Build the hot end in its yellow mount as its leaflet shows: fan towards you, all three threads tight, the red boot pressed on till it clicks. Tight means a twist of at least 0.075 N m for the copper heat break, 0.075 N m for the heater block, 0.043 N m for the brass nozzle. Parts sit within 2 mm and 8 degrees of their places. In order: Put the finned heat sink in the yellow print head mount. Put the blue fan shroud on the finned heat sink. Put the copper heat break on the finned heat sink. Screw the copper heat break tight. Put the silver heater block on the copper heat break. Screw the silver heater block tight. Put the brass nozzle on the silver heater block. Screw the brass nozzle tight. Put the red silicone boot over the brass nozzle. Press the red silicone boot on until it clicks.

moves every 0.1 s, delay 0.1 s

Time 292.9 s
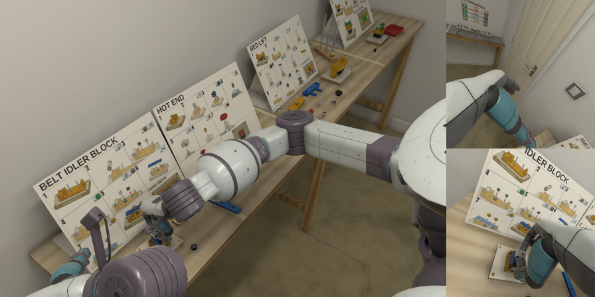C541 R452736431499600498453502588006t523538633i527574635m509555579e547690486 L427649339458562566574481564119t521514652i530370654m506370654e487698249

R501499500502504499500t500499500i500501500
R501500501t500498500i500502500
Rt500494500i499507499m500500503
Rt501492500i498511500m500500507
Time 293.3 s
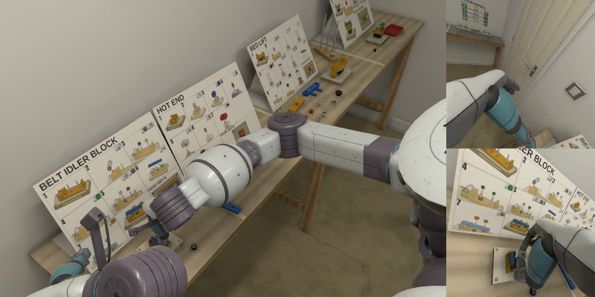C541 R452736431500600500460500592009t523536633i527576635m509555579e546688486 L427649339458562566574481564119t521514652i530370654m506370654e487698248

Rt501492501i498511500m500500507
Rt501496500i499506500m500500508
Rt501500500m500500506
R500500501500492500500t500501500m500500505
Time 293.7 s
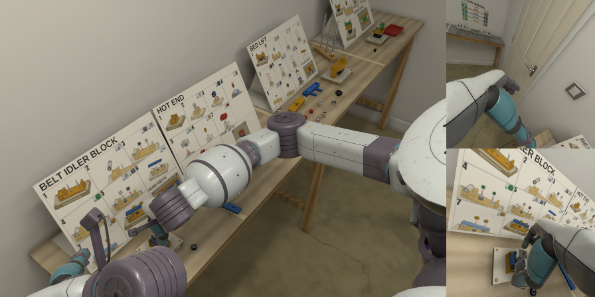C541 R452736431500600500460500592023t524528633i525587635m509554589e546688485 L427649338458562566574481564119t521514652i530370654m506370654e487698248

R500500501500470500500t500501500e521488523
R499500501500451500500
R500498502499441500500e544481540
R500499501498442500500
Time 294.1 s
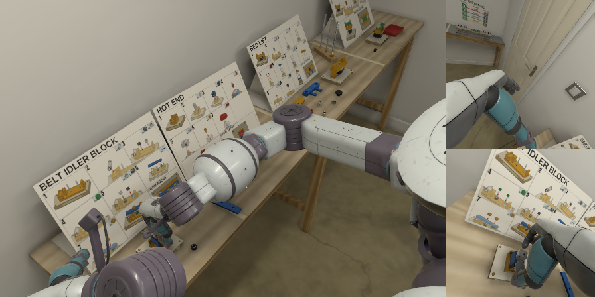C541 R451736431501600501424500565022t524529633i525587635m509554593e556683496 L427649338458562567574481564119t521514652i530370654m506370654e487698248

R499499501498446501500e537486529
R499501499497451501500e527480522
R498500500497456501500
R498498501497460501500
